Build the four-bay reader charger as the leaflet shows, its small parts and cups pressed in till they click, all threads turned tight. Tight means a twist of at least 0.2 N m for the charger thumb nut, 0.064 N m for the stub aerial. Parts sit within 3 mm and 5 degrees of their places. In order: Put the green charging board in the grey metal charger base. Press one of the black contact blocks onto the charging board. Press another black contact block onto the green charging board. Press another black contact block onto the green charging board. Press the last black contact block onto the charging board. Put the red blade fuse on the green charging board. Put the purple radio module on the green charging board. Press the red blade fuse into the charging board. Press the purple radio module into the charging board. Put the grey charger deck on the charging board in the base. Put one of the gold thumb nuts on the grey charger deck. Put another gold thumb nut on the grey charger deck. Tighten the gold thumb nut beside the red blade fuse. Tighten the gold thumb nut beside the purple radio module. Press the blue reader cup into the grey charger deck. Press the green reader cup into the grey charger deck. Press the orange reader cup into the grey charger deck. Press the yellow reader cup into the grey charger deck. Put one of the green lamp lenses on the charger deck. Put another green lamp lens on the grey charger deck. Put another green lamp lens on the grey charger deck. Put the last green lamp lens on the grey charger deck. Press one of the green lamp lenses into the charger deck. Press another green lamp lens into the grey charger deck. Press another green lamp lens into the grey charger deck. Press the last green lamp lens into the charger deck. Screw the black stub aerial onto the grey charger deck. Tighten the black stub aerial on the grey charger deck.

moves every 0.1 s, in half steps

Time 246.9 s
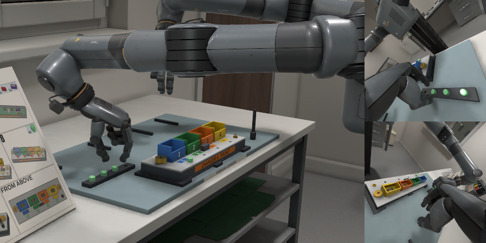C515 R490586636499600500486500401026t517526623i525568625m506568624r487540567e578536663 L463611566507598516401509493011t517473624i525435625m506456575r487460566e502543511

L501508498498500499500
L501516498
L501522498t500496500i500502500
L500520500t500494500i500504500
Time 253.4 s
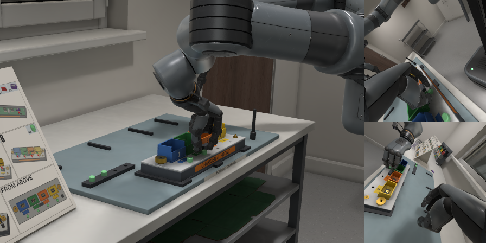C515 R508588651499600501419500441026t517526623i525568625m506568624r487540567e614527679 L512607581495598517433509426006t516470623i525437625m506456567r487459560e513528477

R549536535498562499500e574486507 L484448492500484500500t500503500i500497500m500500506r500501506
R541530528498550499500 L469450486500468500500m500500505r500500504
R527520519498534499500 L451464477501452498500t501502500r500500503
R514508509498520499500 L438484470500440500500
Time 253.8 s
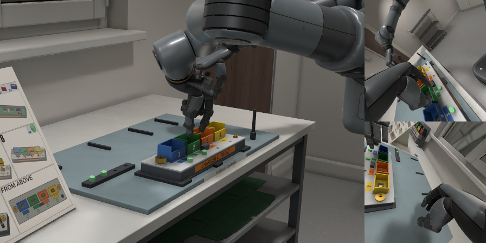C515 R517595657499600500403499476026t517526623i525568625m506568624r487540567e626526680 L505596578491598515452509413011t516473623i525435625m506456574r487460566e518522471

R503500503500508500500 L434496466498432499500
L431498468500430500500
L431500468500430500500
L433502468500430500500
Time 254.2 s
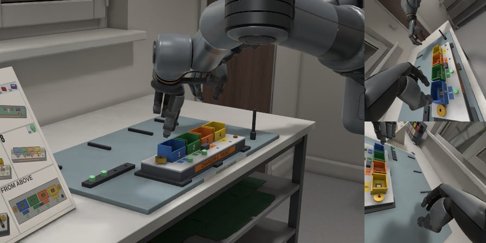C515 R518595657499600500402499479026t517526623i525568625m506568624r487540567e627526680 L489596571485599508502508400011t517473623i525434625m506456574r487460566e525521463

L431502468502430501500
L429502467499428502500
L428510469499428502500
L428522469500428500500
